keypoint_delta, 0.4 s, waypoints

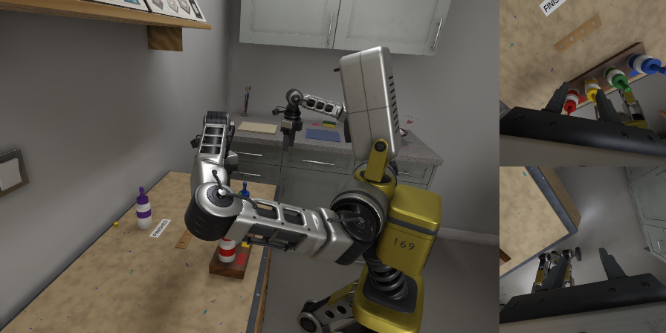R 192 414 1178, 0 100 0, 47 0 88, 60. L -71 412 721, 0 100 0, 81 0 58, 51. Base. Camera 1481, 2 40 91, 100 -6 0

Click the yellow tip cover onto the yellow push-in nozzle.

R498500499500500500500500500 L499500499501500500501500500 B500500500
